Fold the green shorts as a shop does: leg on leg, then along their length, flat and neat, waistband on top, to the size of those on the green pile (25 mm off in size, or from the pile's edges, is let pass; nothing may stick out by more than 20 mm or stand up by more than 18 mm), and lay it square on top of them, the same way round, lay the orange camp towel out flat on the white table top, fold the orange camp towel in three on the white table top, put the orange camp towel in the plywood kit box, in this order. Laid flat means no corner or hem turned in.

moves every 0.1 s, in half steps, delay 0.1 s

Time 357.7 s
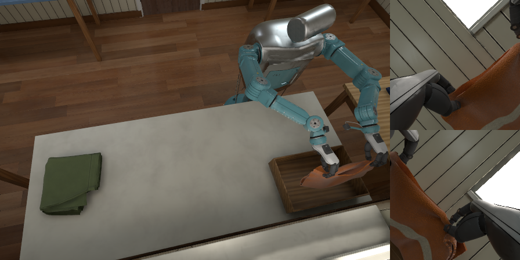C563 R644732316512585448530447421000t529544622i526561626m504555623e574705406 L698732328511585448475553581004t510460623i517443625m504440626e722720436

hold
hold
hold
hold
hold
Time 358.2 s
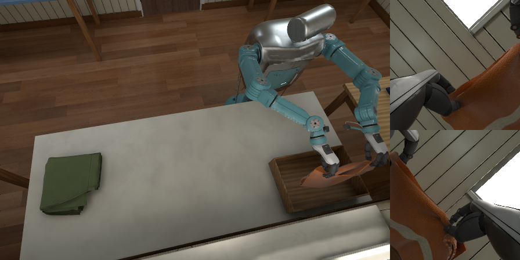C563 R644732316512585448530447421000t529544622i526561626m504555623e574705406 L699732328511585448475553581004t510460623i517443625m504440626e722720436

hold
hold
hold
hold
hold
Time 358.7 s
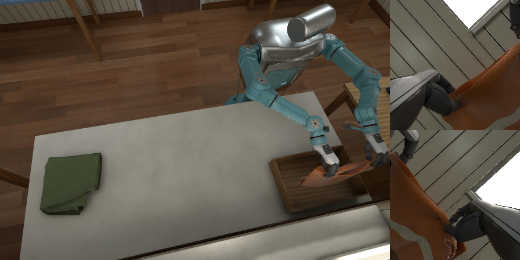C563 R644732316512585448530447421000t529544622i526561626m504555623e574705406 L699732328511585448475553581004t510460623i517443625m504440626e722720436

hold
hold
hold
hold
hold
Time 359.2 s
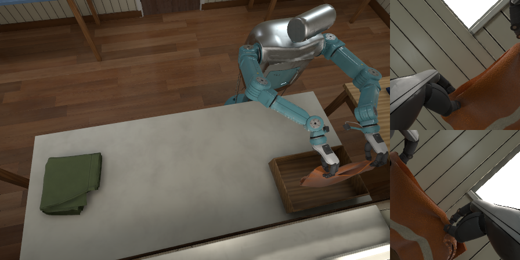C563 R644732316512585448530447421000t529544622i526561626m504555623e574705406 L699732328511585448475553581004t510460623i517443625m504440626e722720436

hold
hold
hold
hold
Rm501494498
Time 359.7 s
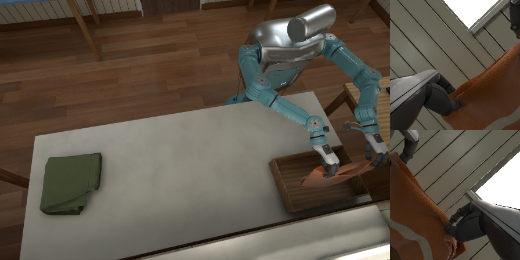C563 R644732316512585448530447421000t529544622i526561626m504555623e574705406 L699732328511585448475553581004t510460623i517443625m504440626e722720436

hold
hold
Rt491524488
hold
hold
